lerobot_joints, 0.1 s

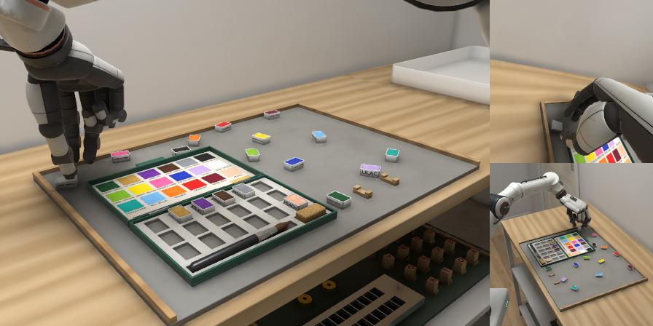R joints -62 42 59 -63 85 60, 521 587 55, 2 0 -100, 97 -23 2, 30, tips 21 41 176, 34 92 178, 9 92 178, -14 57 94, -31 56 85. Torso joints 324. Base. Camera -175 458 339, 90 -17 -41, -19 -98 -1
{"j1.pos": -61.6, "j2.pos": 41.7, "j3.pos": 58.9, "j4.pos": -63.5, "j5.pos": 85.3, "j6.pos": 60.0, "grip.pos": 22, "thumb_x.pos": 21.0, "thumb_y.pos": 40.7, "thumb_z.pos": 176.4, "index_x.pos": 34.1, "index_y.pos": 91.7, "index_z.pos": 178.2, "middle_x.pos": 9.0, "middle_y.pos": 92.0, "middle_z.pos": 178.0, "ring_x.pos": -14.0, "ring_y.pos": 56.9, "ring_z.pos": 93.7, "little_x.pos": -30.6, "little_y.pos": 55.6, "little_z.pos": 84.7, "t1.pos": 323.7, "forward.pos": 0.0, "left.pos": 0.0, "turn_left.pos": 0.0}

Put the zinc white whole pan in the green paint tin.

{"j1.pos": -62.1, "j2.pos": 44.6, "j3.pos": 55.6, "j4.pos": -65.3, "j5.pos": 89.7, "j6.pos": 62.0, "grip.pos": 22, "thumb_x.pos": 21.1, "thumb_y.pos": 41.4, "thumb_z.pos": 176.8, "index_x.pos": 34.1, "index_y.pos": 91.7, "index_z.pos": 178.2, "middle_x.pos": 9.0, "middle_y.pos": 91.6, "middle_z.pos": 177.9, "ring_x.pos": -14.2, "ring_y.pos": 57.6, "ring_z.pos": 93.6, "little_x.pos": -30.3, "little_y.pos": 55.7, "little_z.pos": 84.7, "t1.pos": 323.7, "forward.pos": 0.0, "left.pos": 0.0, "turn_left.pos": 0.0}
